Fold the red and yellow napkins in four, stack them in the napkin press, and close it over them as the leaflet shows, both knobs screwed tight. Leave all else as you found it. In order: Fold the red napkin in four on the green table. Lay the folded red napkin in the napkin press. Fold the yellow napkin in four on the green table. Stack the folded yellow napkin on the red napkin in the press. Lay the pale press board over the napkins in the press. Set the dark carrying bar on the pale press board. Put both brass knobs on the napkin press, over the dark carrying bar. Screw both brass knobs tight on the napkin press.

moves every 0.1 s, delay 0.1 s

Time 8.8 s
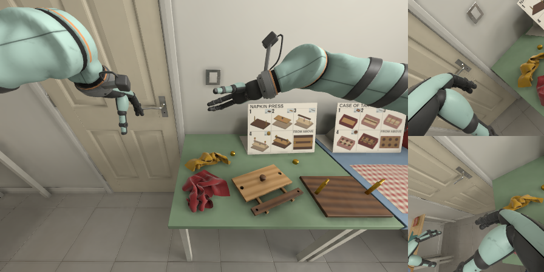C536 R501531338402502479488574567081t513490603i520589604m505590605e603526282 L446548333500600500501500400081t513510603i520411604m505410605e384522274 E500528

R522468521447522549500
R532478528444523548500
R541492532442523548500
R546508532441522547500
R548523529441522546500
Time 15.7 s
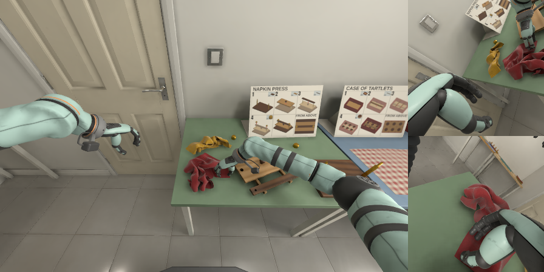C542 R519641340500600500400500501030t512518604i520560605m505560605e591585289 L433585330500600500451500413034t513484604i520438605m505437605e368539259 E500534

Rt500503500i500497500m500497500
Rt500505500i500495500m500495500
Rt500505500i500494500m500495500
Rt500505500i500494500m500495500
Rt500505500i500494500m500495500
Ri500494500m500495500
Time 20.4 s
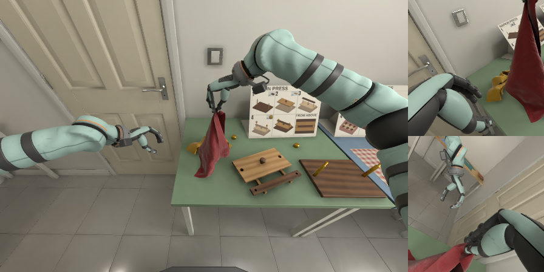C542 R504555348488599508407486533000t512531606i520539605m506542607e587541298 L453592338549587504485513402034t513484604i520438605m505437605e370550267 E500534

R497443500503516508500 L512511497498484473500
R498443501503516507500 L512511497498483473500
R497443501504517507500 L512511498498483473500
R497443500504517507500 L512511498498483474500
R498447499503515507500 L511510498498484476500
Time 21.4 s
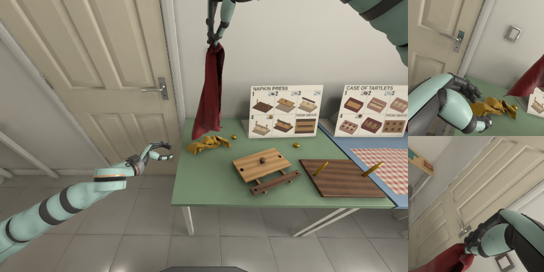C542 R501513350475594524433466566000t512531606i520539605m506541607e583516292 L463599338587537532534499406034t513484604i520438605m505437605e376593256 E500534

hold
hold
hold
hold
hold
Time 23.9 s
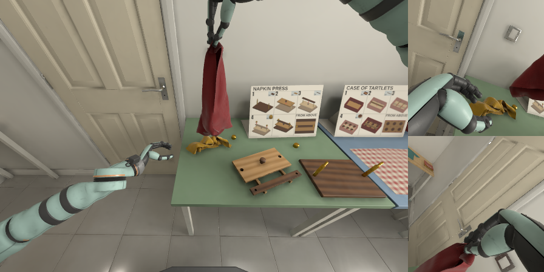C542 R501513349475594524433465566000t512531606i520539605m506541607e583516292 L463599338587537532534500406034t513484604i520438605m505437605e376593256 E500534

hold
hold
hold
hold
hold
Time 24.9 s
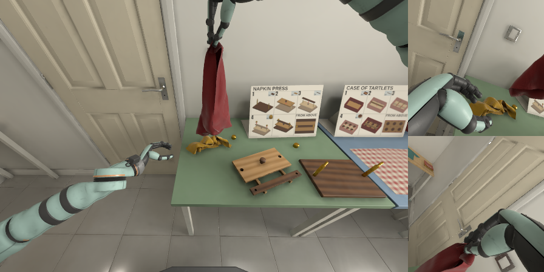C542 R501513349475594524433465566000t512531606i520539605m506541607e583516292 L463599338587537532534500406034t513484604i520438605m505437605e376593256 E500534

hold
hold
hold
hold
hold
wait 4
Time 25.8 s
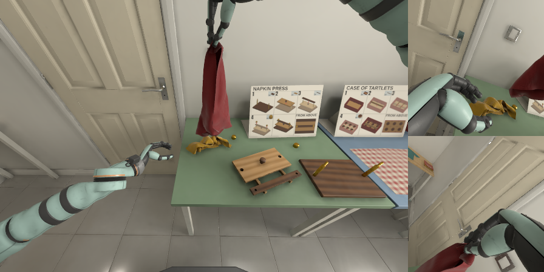C542 R501513349475594524433465566000t512531606i520539605m506541607e583516292 L463599338587537532534500406034t513484604i520438605m505437605e376593256 E500534

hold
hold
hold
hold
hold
L514505513501505499500
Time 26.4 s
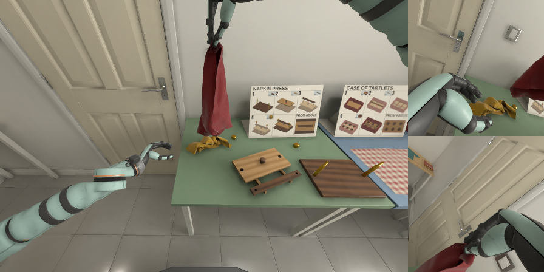C542 R501513349475594524433465566000t512531606i520539605m506541607e583516292 L463599338587537532534500406034t513484604i520438605m505437605e376593256 E500534

L527512527501509498500e518500532
L531514533501511497500
L531514533501511497500
L531514532500511497500
L531514532500512496500
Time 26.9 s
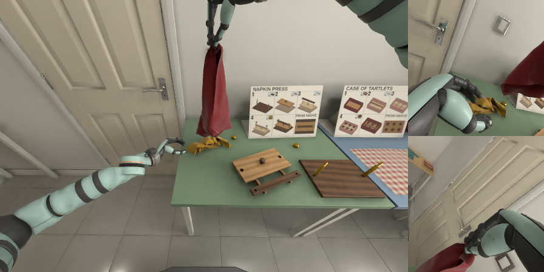C542 R501513350475594524433466566000t512531606i520539605m506541607e583516292 L477607353593533516517500401034t513484604i520438605m505437605e388591275 E500534

L531514532501511496500
L528512530501510498500
L517506519500506499500
L505500506
hold
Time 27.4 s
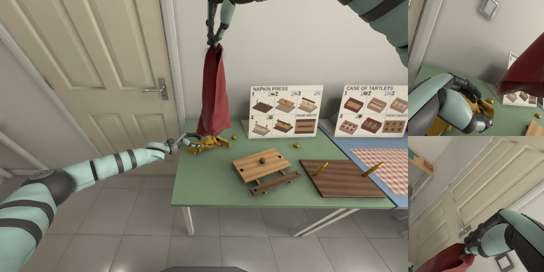C542 R501513349475594524433465566000t512531606i520539605m506541607e583516292 L490613366596527500500500400034t513484604i520438605m505437605e400581291 E500534

hold
hold
hold
L501499500
hold
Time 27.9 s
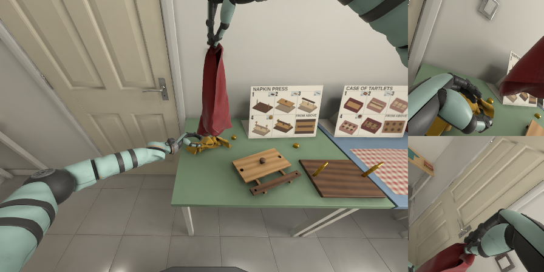C542 R501513349475594524433465566000t512531606i520539605m506541607e583516292 L490613366596528500500500400034t513484604i520438605m505437605e401581291 E500534

hold
hold
hold
hold
hold
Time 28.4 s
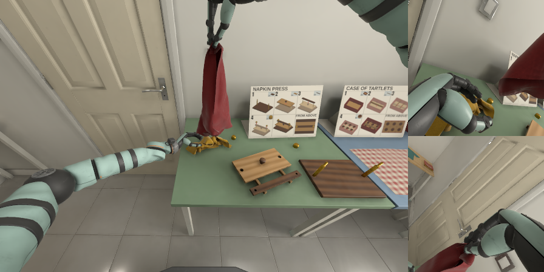C542 R501513349475594524433465566000t512531606i520539605m506541607e583516292 L490613366596528500500500400034t513484604i520438605m505437605e401581291 E500534

hold
hold
hold
hold
hold
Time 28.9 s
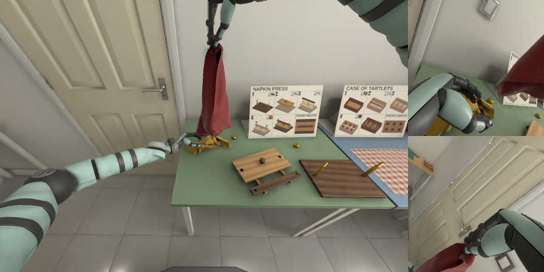C542 R501513349475594524433465566000t512531606i520539605m506541607e583516292 L490613366596528500500500400034t513484604i520438605m505437605e401581291 E500534

L508495499
L516491499
L519489499
L518488499
L514487499
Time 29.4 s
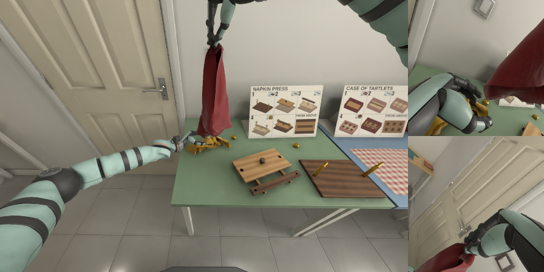C542 R501513349475594524433465566000t512531606i520539605m506541607e583516292 L498610367596528500500500400034t513484604i520438605m505437605e404582293 E500534

L509486498
L504484498
L501484498
L500489499
hold
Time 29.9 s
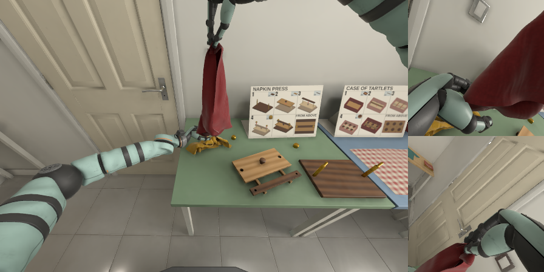C542 R501513349475594524433465566000t512531606i520539605m506541607e583516292 L500603367596528500501500400034t513484604i520438605m505437605e404579294 E500534

hold
Lt500497500i500502500m500502500
Lt500495500i500504500m500504500
Li500504500
Lt500496500i500504500m500504500
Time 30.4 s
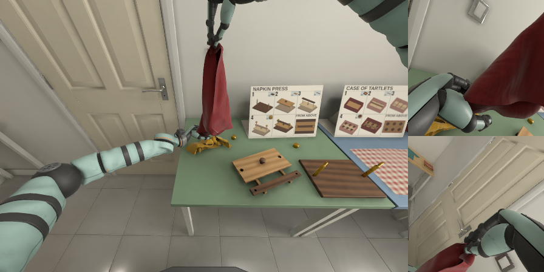C542 R501513349475594524433465566000t512531606i520539605m506541607e583516292 L500603367596528500501500400028t513481604i520440605m505440605e404579294 E500534

Lt500497500i500504500m500504500
Lt500497500i500504500m500504500
Lt500497500i500504500m500504500
Lt500496500i500504500m500504500
Li500504500m500504500
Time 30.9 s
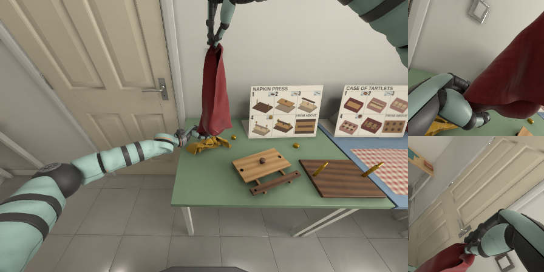C542 R501513349475594524433465566000t512531606i520539605m506541607e583516292 L500603367596528500501500400017t513476604i520447605m505446605e404579294 E500534

Lt500496500i500504500m500504500
Lt500496500i500504500m500504500
Lt500496500i500505500m500504500
Lt500496500i500505500m500504500
Lt499496500i500505500m500504500
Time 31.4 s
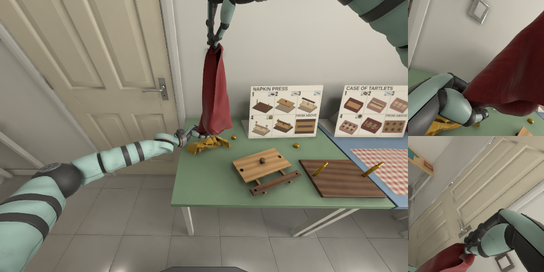C542 R501513349475594524433465566000t512531606i520539605m506541607e583516292 L500603367596528500501500400005t513470604i520453605m505452605e404579294 E500534

Lt499496500i500505500m500505500
Lt500496500i500505499m500505500
Lt500496500i500505499m500505500
Lt500496500i500505499m500505500
Lt500495500m500505500
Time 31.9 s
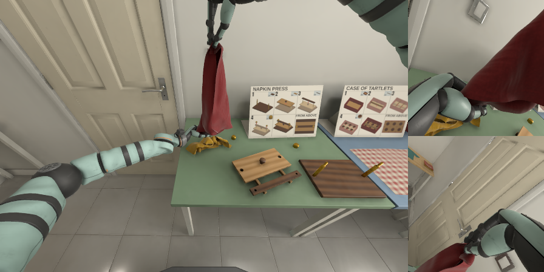C542 R501513349475594524433465566000t512531606i520539605m506541607e583516292 L500603367596528500501500400000t513466605i521459605m505458606e404579294 E500534

Lt500494500
Lt500493499m500502499
Lt501489496i498504498m499505497
Lt502481493i497507497m498509495
L500498498t503477491i496509496m498510494
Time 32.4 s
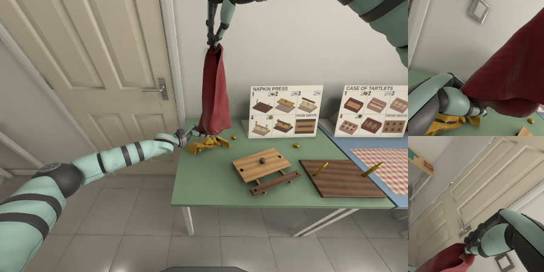C542 R501513349475594524433465566000t512531606i520539605m506541607e583516292 L500603367596528500501500400000t512466606i521461604m506461606e404579294 E500534

hold
L500498498i496507497
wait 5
R509511493499499498500 L489492488508507510500
R518523488498497497500 L477486478514513521500
R521526486498496497500 L472485474516515524500t502478492
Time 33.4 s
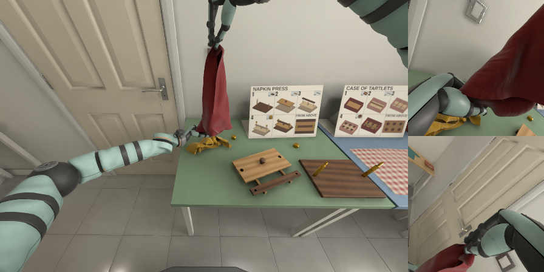C542 R502516348476594523433467566000t512531606i520539605m506541607e585517291 L498602364594533498496504400000t513466606i521461604m506462605e402575294 E500534

R522526486498496497500 L471485473516516524500
R521527486497496497500 L471485473515516524500
R520527487497497497500 L471486473515516525500
R520527487497497497500 L471486473516516525500
R521527487497496497500 L472486473516516524500
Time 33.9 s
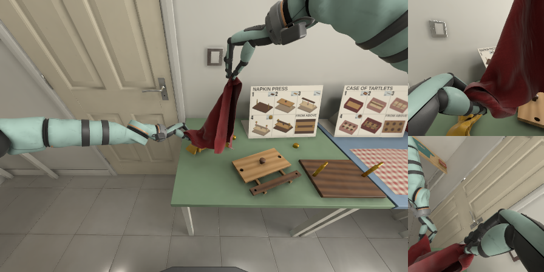C542 R515533341480596517426474562000t512531606i520539605m506541607e601527286 L480595349564576492458525413000t513465606i522460605m506461605e392533289 E500534

R521527487497496497500 L473486472515516524500
R520528486497496497500e518511486 L473487471514516524500
R519530483497495496500 L475488471512515523500
R517533481496495496500 L478489470509514520500
R514535479495495496500 L481492471505512516500e510469480
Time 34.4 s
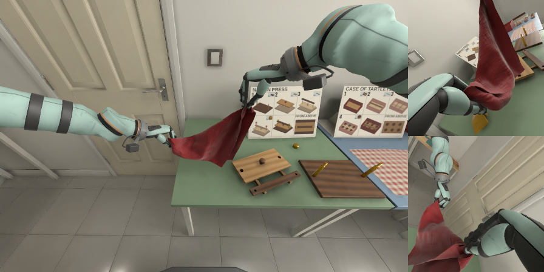C542 R526551333485598511420481557000t512531606i520539605m506541607e612535278 L464590335526597502426521436000t513464605i522460605m506461605e394508277 E500534

R511535479495495495500 L485494473502511513500e502481482
R510540476494494495500 L487495471498510510500e494491483
R509545470493492494500 L488495468495509509500e489496483
R508549467492492493500 L489497466493508509500e488499484
R509551466492492493500 L490497465493508508500e488501486
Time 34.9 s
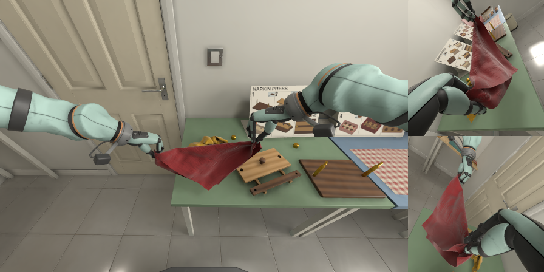C542 R532574319494600499412495548000t512531606i520539605m506541607e618541270 L456587319506600498413505451000t513463605i522460605m506461605e390502266 E500534

R507537474494494495500 L492497474494506505500
R502515488 L496497488497503503500
hold
hold
L500499499
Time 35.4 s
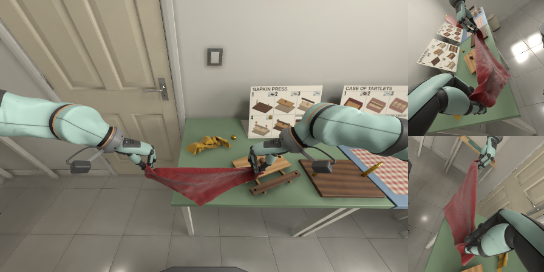C542 R535587311500600492409503542000t512531606i520539605m506542607e619544269 L454587310499600492410496457000t513463605i522459605m506461605e388502264 E500534

R500498499
hold
L500499498
L500499498
hold
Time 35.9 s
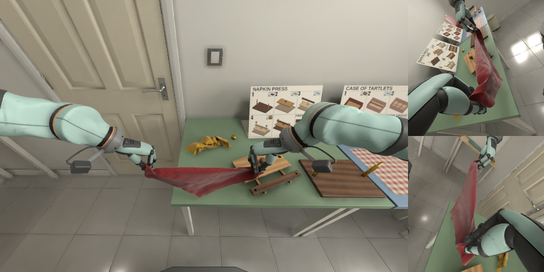C542 R535587311500600492409503542000t512531606i520539605m506542607e620543269 L454587310499600492410496457000t513463605i522459605m506461605e389502264 E500534

hold
hold
hold
hold
hold
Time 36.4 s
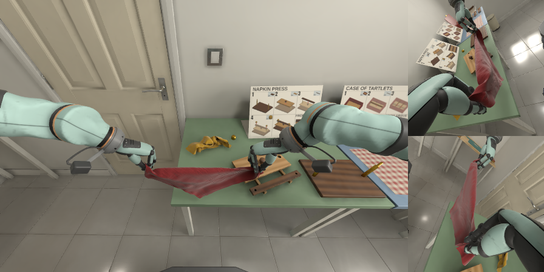C542 R535587311500600492409503542000t512531606i520539605m506542607e620543269 L454587310499600492410496457000t513463605i522459605m506461605e389502264 E500534

hold
hold
hold
hold
R500510481496500500500 L500510481496500500500e493509501
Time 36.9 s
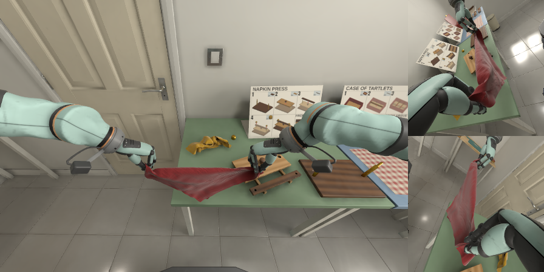C542 R535587311500600492409503542000t512531606i520539605m506542607e620543269 L454587310499600492410496457000t513463605i522459605m506461605e389502264 E500534

R500524465492500500500 L500524465492500500500e489515503
R500536471494500500500 L500535471494500499500e496517514
R500545485497500500500 L500544485e505518527
R500549497 L500550496499501500500e512520536
R500549504 L500550503e515524538
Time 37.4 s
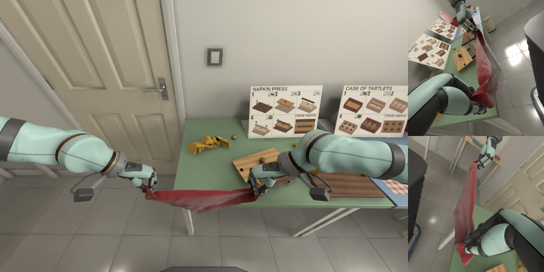C542 R535605300500599483409507542000t512531606i520539605m506542607e622552267 L454605299500599484410493458000t513463605i522459605m506461605e389511274 E500534

R499545511 L500545511e512529534
R499539518 L499538519501499500500e506533527
R500528527502501500500 L499528527502498500500
R500517535503502500500 L499517535503498500500
R499508541504503499500 L499508542504497500500
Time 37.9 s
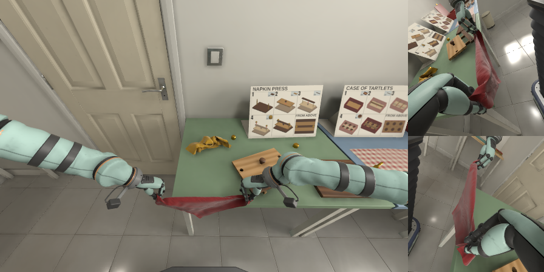C542 R535627310499599484410506542000t512531606i520539605m506542607e617566272 L454627309500599484410493457000t513463605i522459605m506461605e391527287 E500534

R499501545505504499500 L499502546504496500500
R500498547505505500500 L499498547505496501500
R501498547505505500500 L499497547505496501500
R501498547505504499500e481504520 L500498547505495500500
R500498547505504499500e479503521 L500498548505495500500
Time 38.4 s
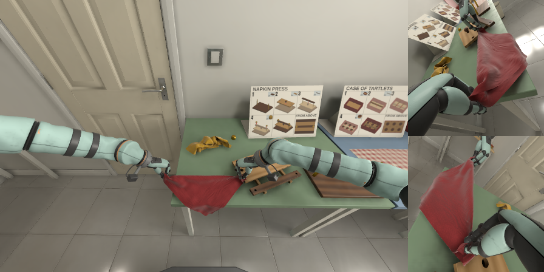C542 R535629333499599490413504549000t512531606i520539605m506542607e610570280 L454629332500599490413495451000t513463605i522459605m506461605e392536290 E500534

R499497547505505500500 L499497548505496500500
R499497548505505500500 L499497547505496500500
R500497547505504499500 L499497547505496500500
R500497543505504499500 L500497544505496501500
R500497526 L500496527
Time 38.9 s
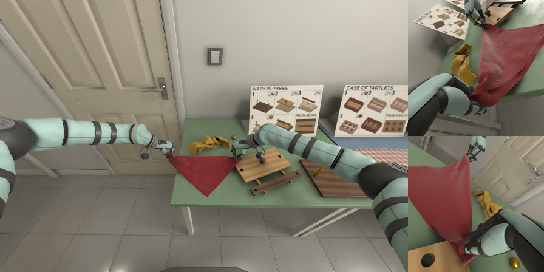C542 R535630361500600498417501556000t512531606i520539605m506542607e594573292 L453630361500600498417499444000t513463605i522459605m506461605e402548298 E500534

R500496509 L500495508502499500500
L500495500
R500496498
hold
hold
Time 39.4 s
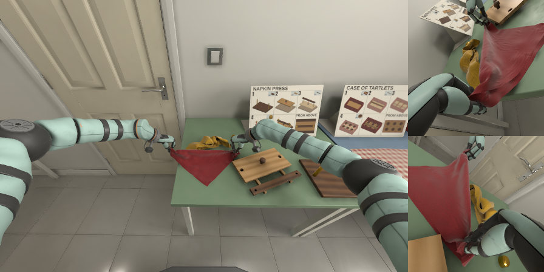C542 R535629366500600500418500557000t512531606i520539605m506542607e593573293 L454629366500600500418500443000t513463605i522459605m506461605e403549299 E500534

L500498500
R499498500 L500498501
hold
hold
hold
